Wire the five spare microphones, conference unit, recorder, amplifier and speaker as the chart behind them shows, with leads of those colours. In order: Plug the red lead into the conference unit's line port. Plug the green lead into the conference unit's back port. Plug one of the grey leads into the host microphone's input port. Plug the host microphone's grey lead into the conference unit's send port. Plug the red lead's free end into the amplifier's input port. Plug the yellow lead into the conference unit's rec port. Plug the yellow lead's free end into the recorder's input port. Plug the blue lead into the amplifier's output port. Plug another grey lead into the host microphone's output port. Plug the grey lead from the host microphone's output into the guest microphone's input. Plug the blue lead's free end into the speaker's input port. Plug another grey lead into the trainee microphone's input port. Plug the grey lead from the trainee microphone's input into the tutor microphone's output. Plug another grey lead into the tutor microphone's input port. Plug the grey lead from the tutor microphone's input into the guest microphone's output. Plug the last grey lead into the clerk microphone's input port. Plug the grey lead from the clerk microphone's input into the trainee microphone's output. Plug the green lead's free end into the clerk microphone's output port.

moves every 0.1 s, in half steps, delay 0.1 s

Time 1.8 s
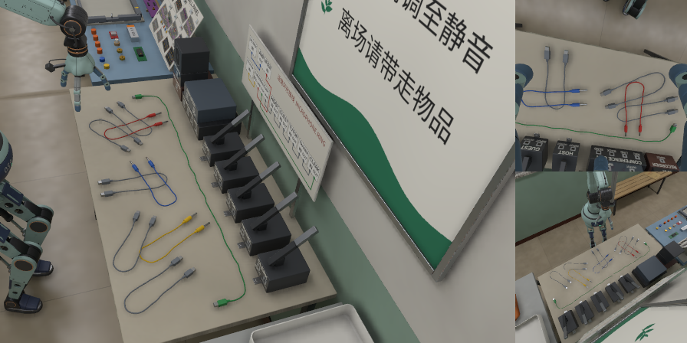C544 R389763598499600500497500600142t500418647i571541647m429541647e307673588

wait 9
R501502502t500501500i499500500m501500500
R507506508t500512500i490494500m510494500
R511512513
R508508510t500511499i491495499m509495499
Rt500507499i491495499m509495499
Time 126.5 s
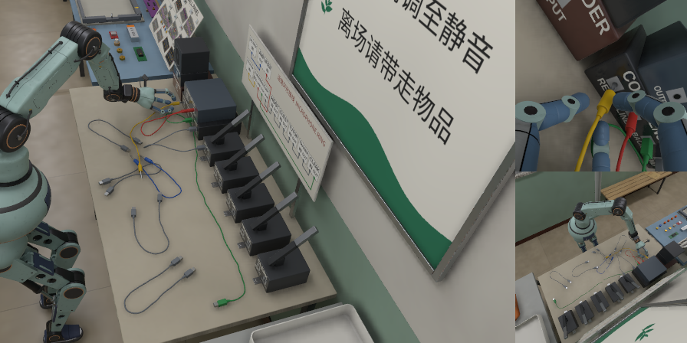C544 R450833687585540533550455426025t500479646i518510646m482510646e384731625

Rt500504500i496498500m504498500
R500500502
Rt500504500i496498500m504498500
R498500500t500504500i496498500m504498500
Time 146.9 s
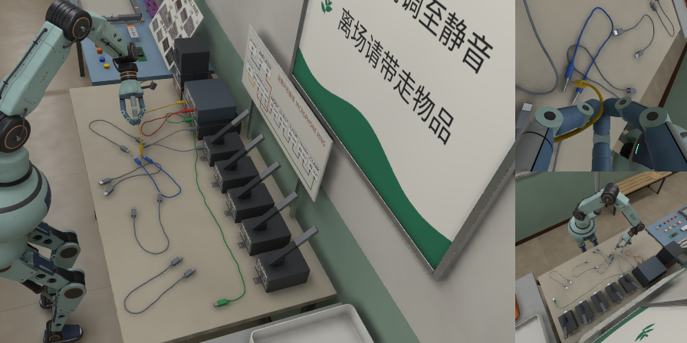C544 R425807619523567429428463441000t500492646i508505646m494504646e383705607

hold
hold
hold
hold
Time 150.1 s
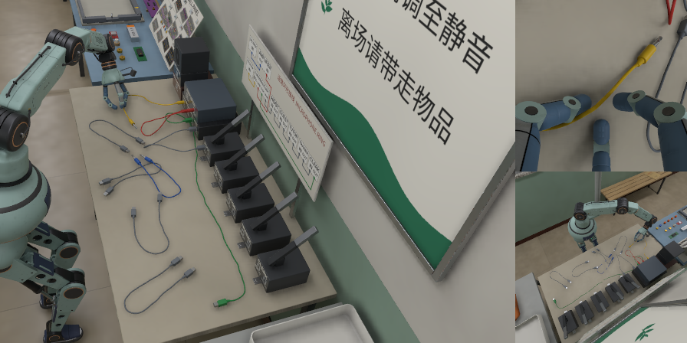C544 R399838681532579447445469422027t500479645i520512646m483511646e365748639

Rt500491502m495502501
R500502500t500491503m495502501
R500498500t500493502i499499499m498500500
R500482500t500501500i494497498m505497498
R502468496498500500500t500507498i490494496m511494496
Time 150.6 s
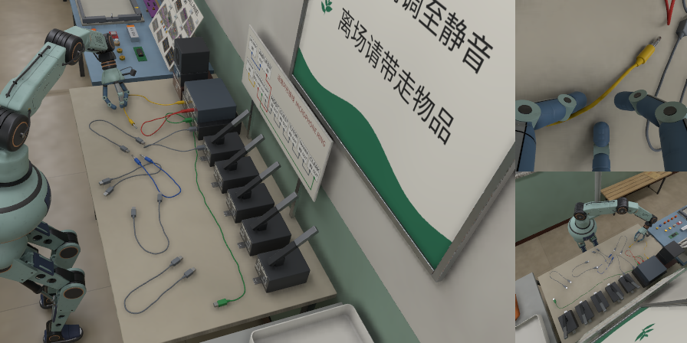C544 R398837681532579447445469422034t500472646i520512646m479512646e365747638

R512460484492500496500t500511497i490494496m512493496
R524464470484500492500m508495497
R532478460480500488500t500497502i508504503m492505503
R536494454478500486500i510506504
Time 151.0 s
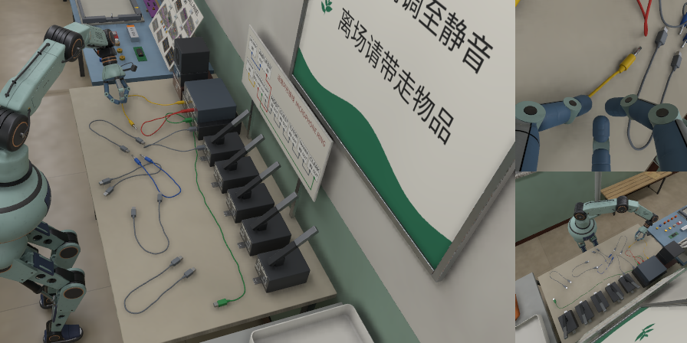C544 R402829676535573441444466424012t500482644i510506642m490506642e366744637

R536504454480500488500
R534510456482500490500
R524510468486500492500
R514508482492500494500
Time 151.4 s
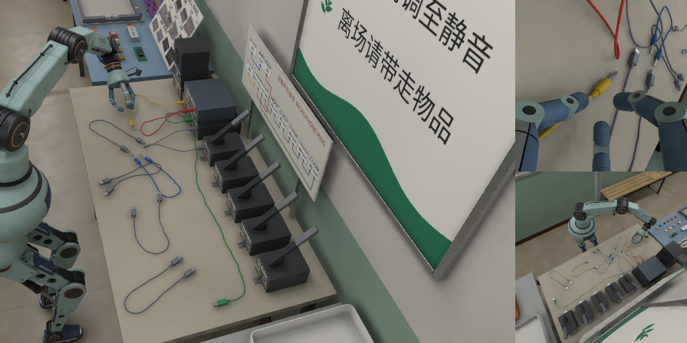C544 R410830667540561432441460430031t500476646i520512646m480512646e369746637

R506504492
hold
hold
hold
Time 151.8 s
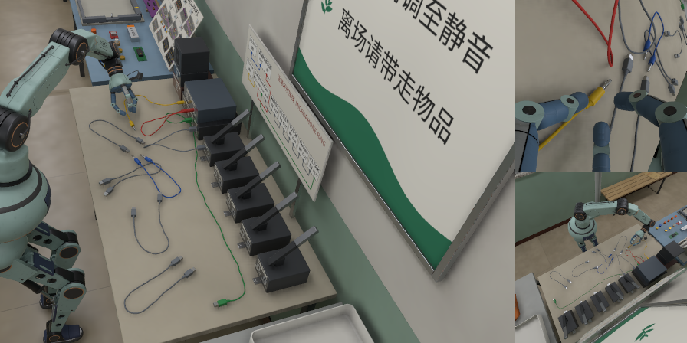C544 R411830665541559431440460430032t500476646i521512646m480512646e369746637

R506508484498502500500
R514516468498504500500
R516520462500504500500
R514522464500504500500i499500500m500499500
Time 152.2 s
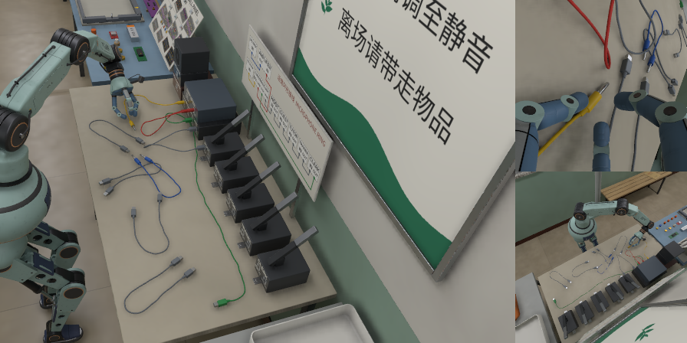C544 R413833659540558429439460432032t500476646i521512646m480512646e372745636

R510522474t500504499i495497498m505497498
R506522488t500501500i500499500m500499500
R502516496t500503499i496498499m504498499
R502512500t500499501i502501501m498501501
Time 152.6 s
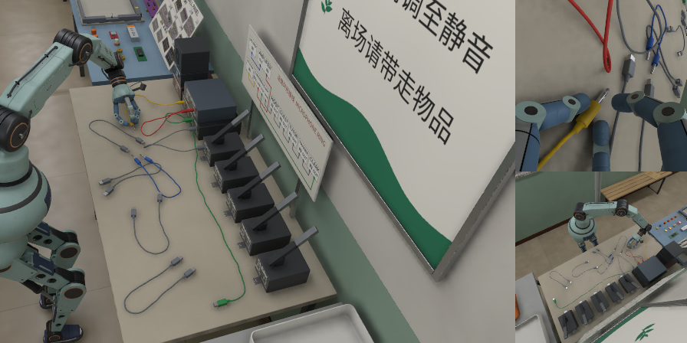C544 R414837656539558429438459433027t500479646i518511646m482510646e374745635

R500508500t500502499i497498499m503498499
Rt500504498i493496497m506496497
R498508498t500505499m507495497
Rt500504499i494496497
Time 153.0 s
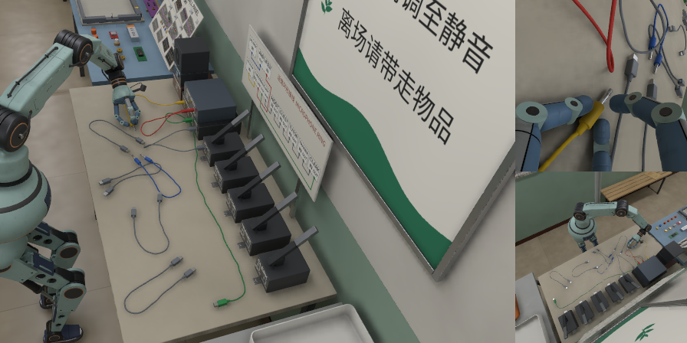C544 R415838656539558429438460433015t500484644i513508644m487508644e374746635

R500502500t500502500i496498499m504497499
Rt500502500i497498499m504496498
hold
Rt500503500i498499500m504496498
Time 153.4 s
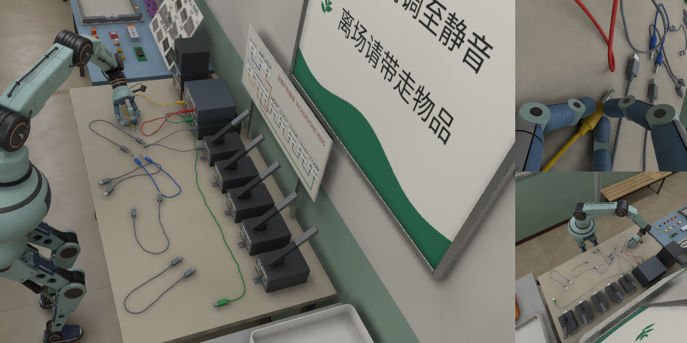C544 R415838656539558429438460433011t500485644i509505642m488508644e374746635

Rm505496498
Rt500503499m505495498
R500496500t500503499i498499500
R500490500t500504499
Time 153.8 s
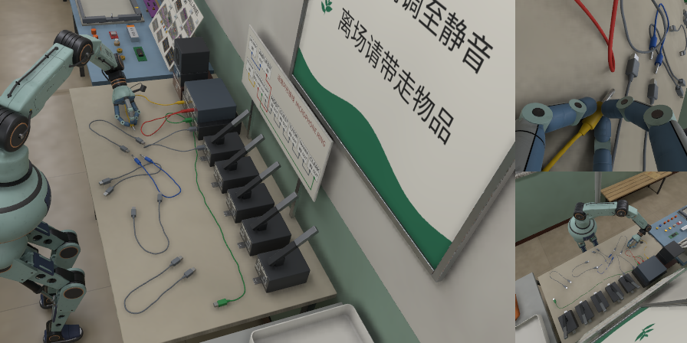C544 R415838656539558429438459433009t500486645i508504643m489509645e374746635

R500480500500498500500t500503499i499500500m504495498
R500470506500492500500t500501500i503502502m500496500
R508452526500482500500i505503502m500497500
R516440548500470500500i504502502
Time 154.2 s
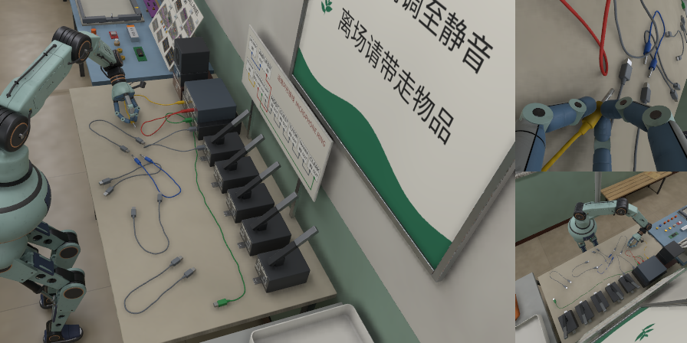C544 R415832658544558432443459429011t500485646i509505644m487508646e372741634

R522448568500454500500i501501501m502497499
R526466580500442500500t500503499
R530476586500436498500i498499499m504496498
R530482586500434498500t500504498i497498498m505496497
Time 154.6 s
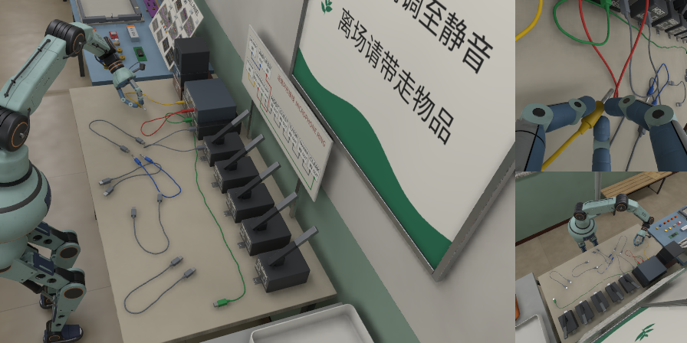C544 R421823673564559450470459414012t500485646i510506645m487508646e369737634

R532480586500432498500t500505498i497498498m506495497
R534476586500432500500i497498498m506494496
R534474582500432500500t500506497i497498498m506493496
R536472578502432500500
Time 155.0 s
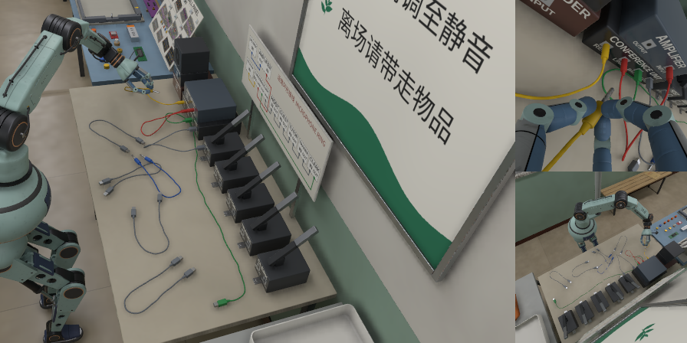C544 R429819692580559486514459410008t500486645i507504643m489508645e367731633

R538474576502432500500
R534484574502434500500t500506498i499499500
R514520556500454500500
R492558532500478500500
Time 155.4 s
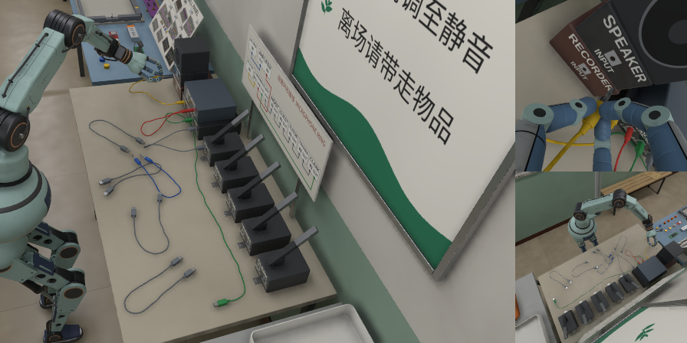C544 R436817711577559525555459428007t500486645i505503642m489508645e372726628

R480578514502490500500
R480578500
R488558496t500503498i503502501m502494498
R496536498500498500500t500502499i505503503m500496500
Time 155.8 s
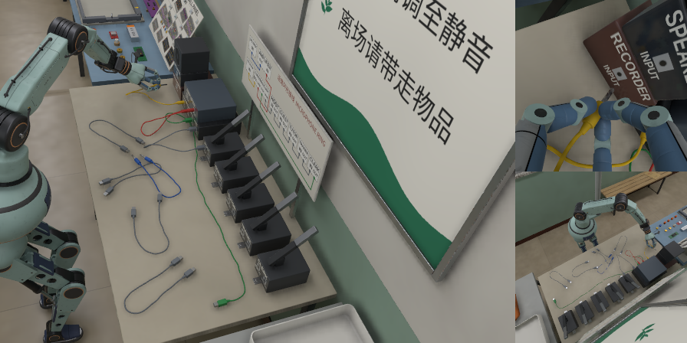C544 R432832712576559529558459430007t500486646i506503642m489508645e372734632

R500518498
R500506498
R500500500m502496498
hold
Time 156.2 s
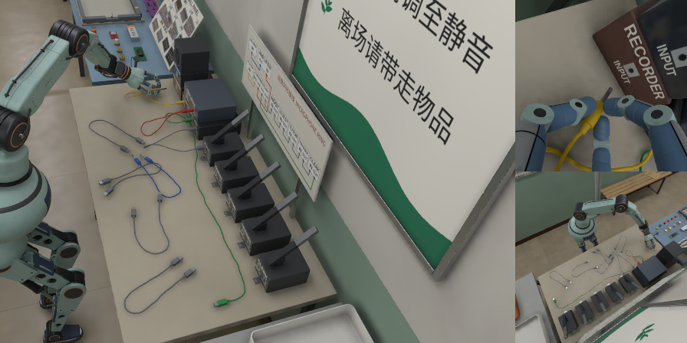C544 R432834712575559530559459430012t500486646i510506645m487508646e372736633

hold
R506494504502504500500
R514490506502508498500
R518490508502508496500
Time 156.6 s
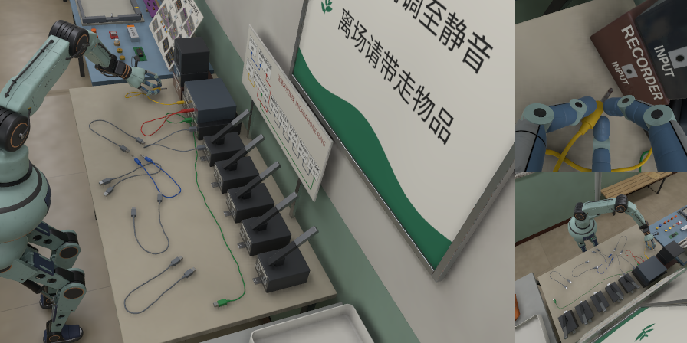C544 R434833713577558528557460428012t500486646i510506645m487508646e372737633

R518492508502508496500
R526494510
R534496512
R528498510
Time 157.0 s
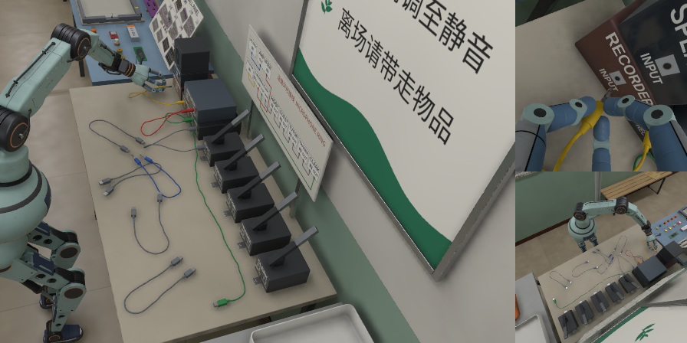C544 R439831715578557525553459426012t500486646i510506645m487508646e374740634

R518500508
R514500506
R516498506
R516500506
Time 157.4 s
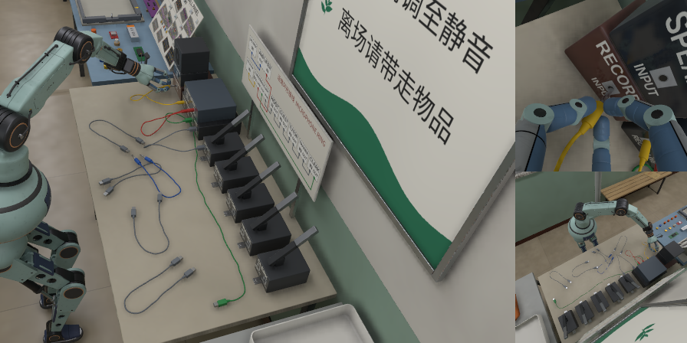C544 R443831716578557526553459426012t500486646i510506645m487508646e375743634

R514500506
hold
hold
hold
R502500502
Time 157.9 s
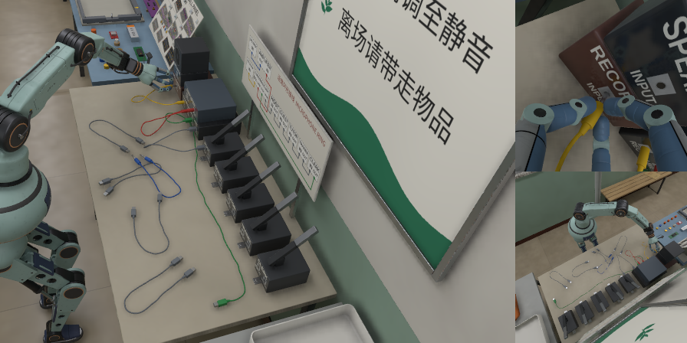C544 R445831717578557526554459426012t500486646i510506645m487508646e376744634

Rt500502499m504497498
hold
Rm503498499
Rt500501500m501499500
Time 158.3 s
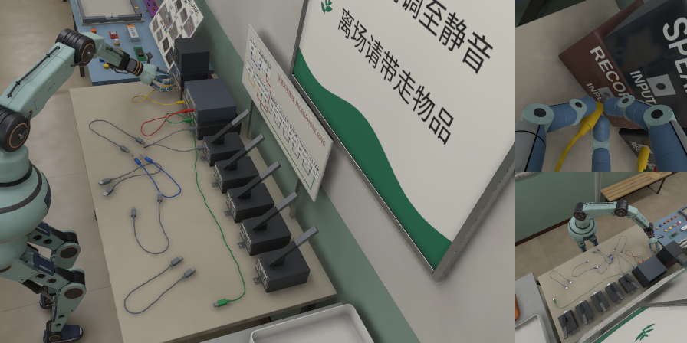C544 R445831717578557526554459426012t500486646i510506645m487508646e376744634

Rt500499500i501501500m499500500
Rt500496500i503502500m497501500
Rt500494500i505503500m495502500
Rt500493500i508504501m494504500
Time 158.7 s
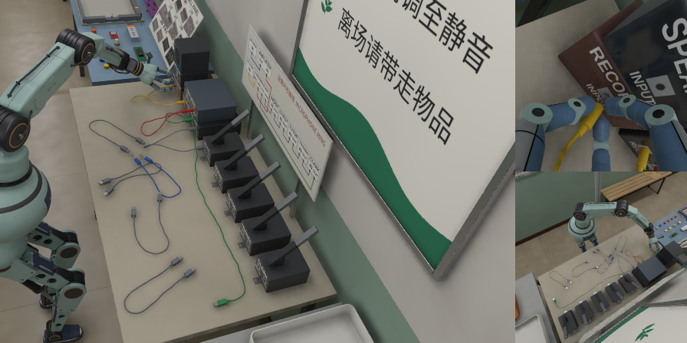C544 R445831717578556526553459426018t500482646i512507645m484509646e376744634

Rt500495501i507504502m495503500
Rm498502500
R498502498500500498500i503502501
R492510496502498490500t500499500
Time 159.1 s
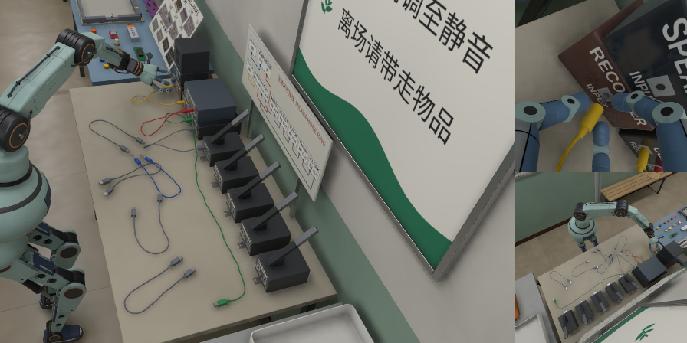C544 R445832717579556526553459426029t500477647i519511646m480512646e376744634

R484518494506494482500
R476516490508494478500
R472510488508494478500
R480504492504496486500
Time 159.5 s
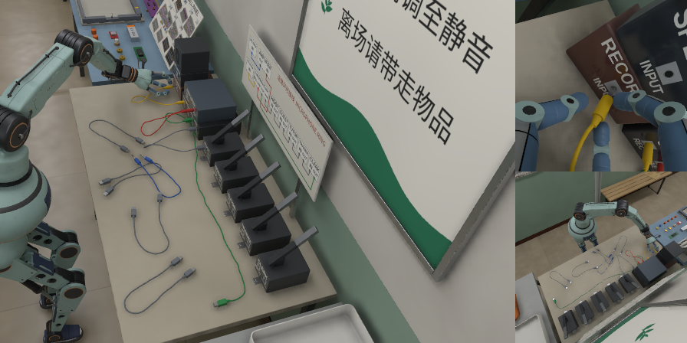C544 R441834715585543532550455426031t500476646i520511647m480512646e374746635

hold
R500502500
hold
R500500500t500505500i497498500m503498500
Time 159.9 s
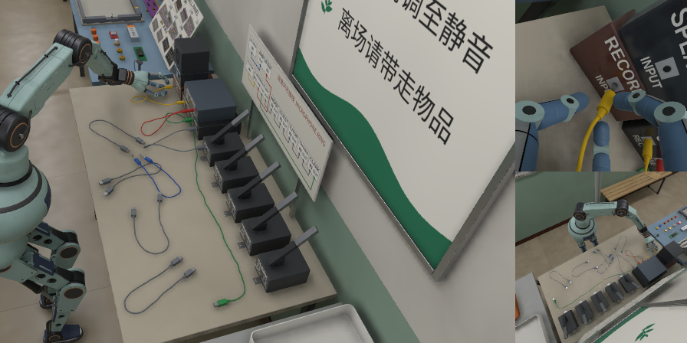C544 R440834715585541532550454426031t500476646i520511647m480512646e373746635

R500498498t500504499i495497498m504497498
R500496498t500504500i496498500m503498500
R500496498t500504500i496498500m503498500
Rm502499501
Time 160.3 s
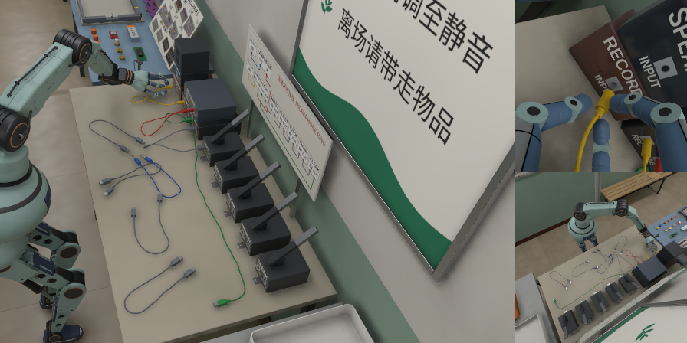C544 R440834715585541532550454426022t500481646i516509646m483510646e373745635

Rt500504500i497498500m503498500
Rt500504500i496498500m504498500
Rt500504500i496498500m504498500
Rt500504500i496498500m504498500
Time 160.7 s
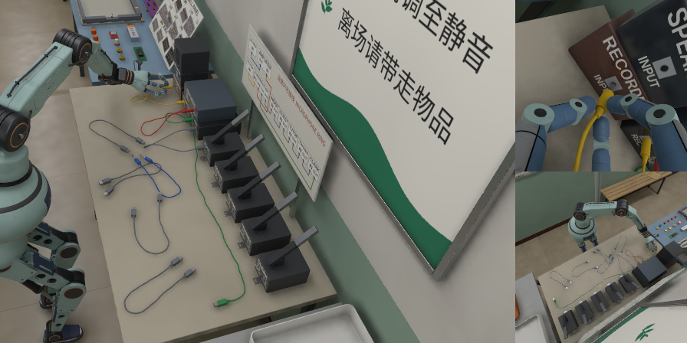C544 R440833715585541532550454426012t500486646i512507646m487508646e373745635

Rt500504500i496498500m504498500
Rt500504500i496498500m504498500
Rt500500499i499499500m501499500
Rt500505497i493495495m507495495
Rt500511494i486492490m514491490
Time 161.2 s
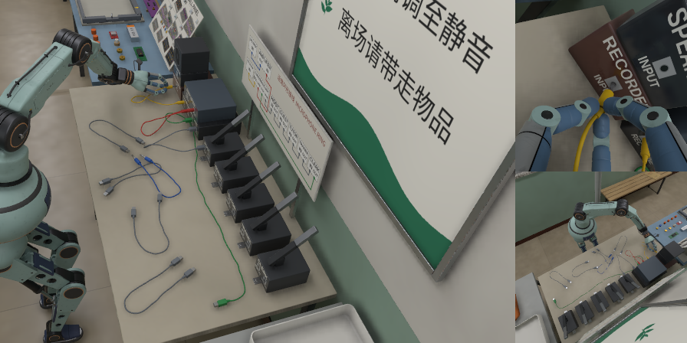C544 R439833715585541532550454426007t500489647i510506647m489507647e373745635

Rt500515492i482490487m518490487
R502500502
R506498504m517490489
R512498506
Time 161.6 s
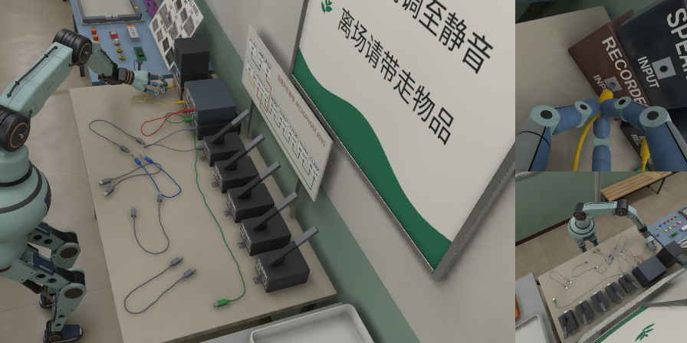C544 R440833715585540532550454426003t500490646i507504645m491506645e373745635

R516500506
R514500506i484491490
hold
hold
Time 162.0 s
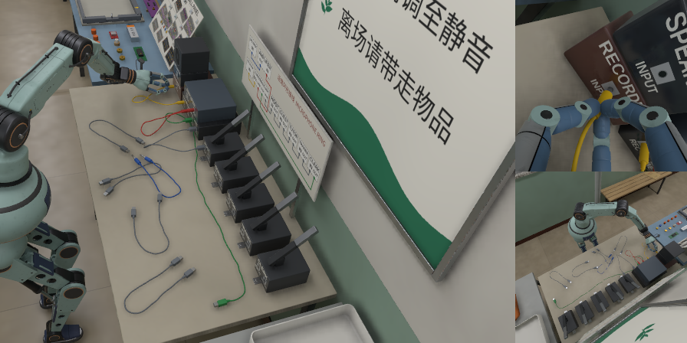C544 R442833716585541532550454426003t500490646i507504644m491506645e374746635

hold
R514502504
R524502508
R526502510t500512493i487493491m516491490
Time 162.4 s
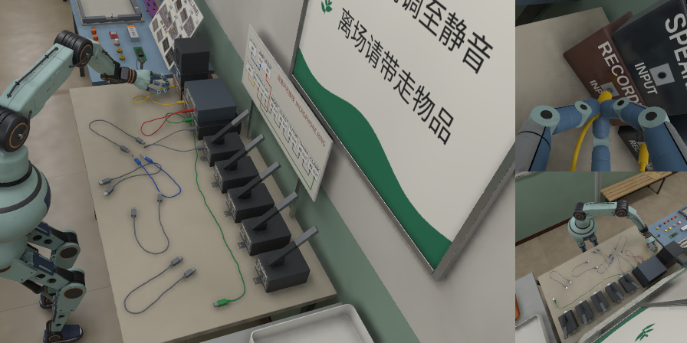C544 R442833716585541532550454426002t500490645i506503644m490505645e374747635

R528502510t500508496i492496495m511494494
R528502510t500503499i498499499m507497498
hold
R512502504
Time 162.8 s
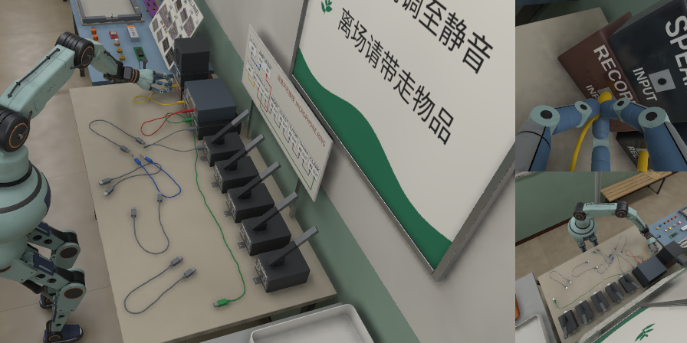C544 R445833717585541532550454426003t500490646i506504644m489506646e375748635

hold
R510502504m506497497
R504502500t500499499i501500500m503499498
R496502498t500492501i509505502m495503500
R490500496t500487501i514508502m490506501
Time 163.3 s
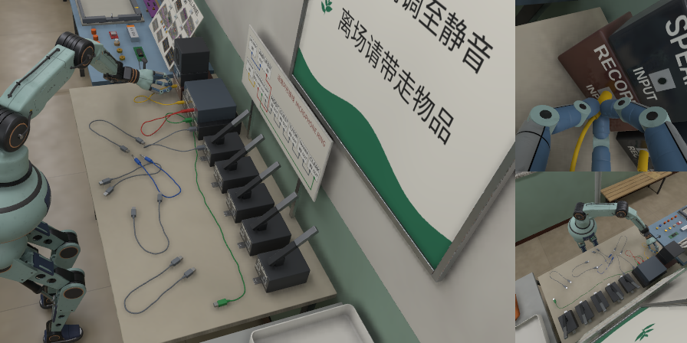C544 R444833717585541532550454426007t500488646i508504645m489507646e375747635

R486492494t500488501i514508502m489506501
R482476492i509505501m493504501
R478462490i504502500
R474446480500494500500
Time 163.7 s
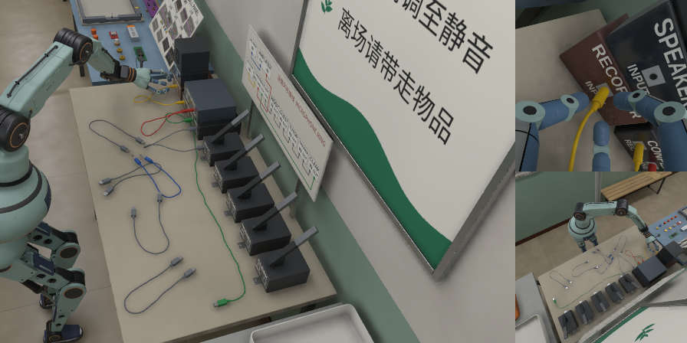C544 R441829716585541533550454426032t500476647i521512647m480512647e374744635

R474438468500486500500
R482446452500480502500
R492468438498476502500
R502484426496470502500
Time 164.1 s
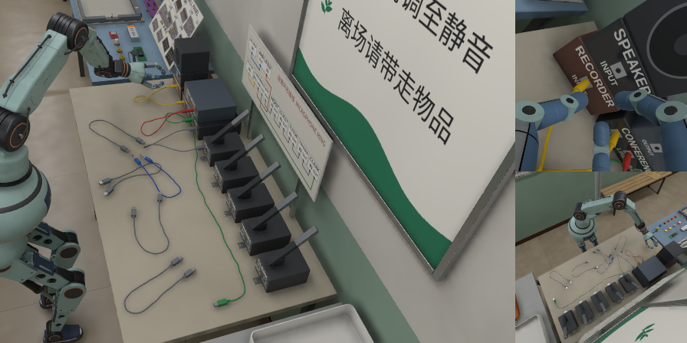C544 R436817706580541545560455434032t500476647i521512646m480512647e375723625

R510494418496466504500
R512500416496464504500
R512502416496462504500
R512502420496462502500
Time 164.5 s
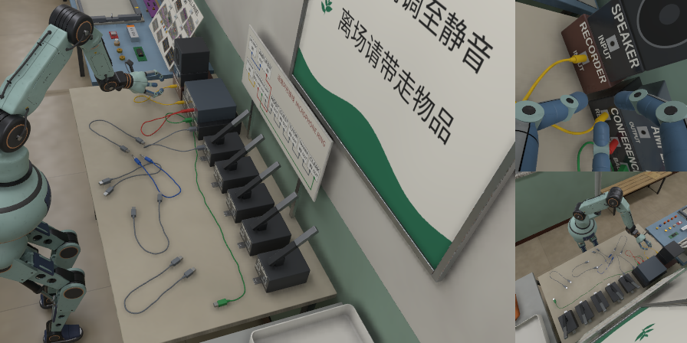C544 R437816689564544563576455454032t500476647i521512646m479512647e384711612

R512502422496462502500
R512502426496460502500
R512502426496460502500
R512502426496460502500
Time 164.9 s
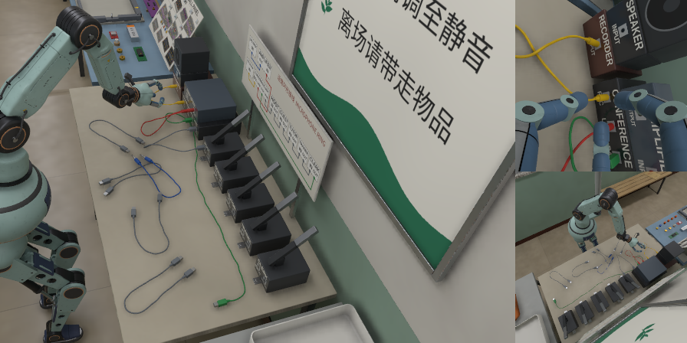C544 R438816673543546577587455479032t500476647i521512646m479512647e394706598

R512502428496460502500
R512502428496460502500
R512500428494458502500
R514500426494456502500
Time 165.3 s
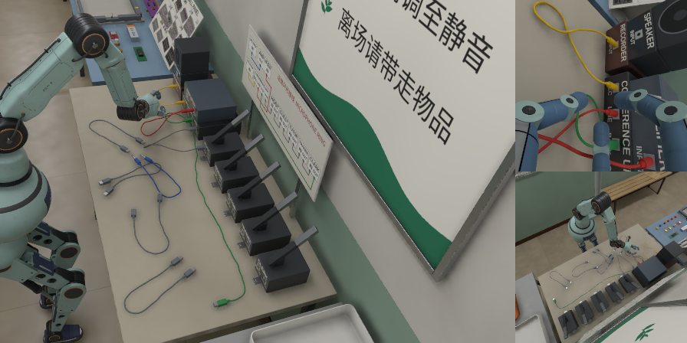C544 R439816658518549585590456506032t500476647i521512646m479512647e402704585

R514502422494456500500
R514502416494452500500
R514502412494448500500
R515502400492442500500
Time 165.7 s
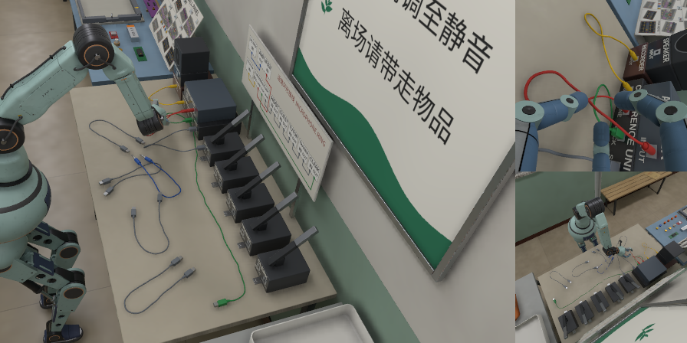C544 R441816641488552585582457538032t500476647i521512646m479512647e409707574

R517502388492438498500
R517502382492440498500
R515504382492442498500
R513514384494446498500
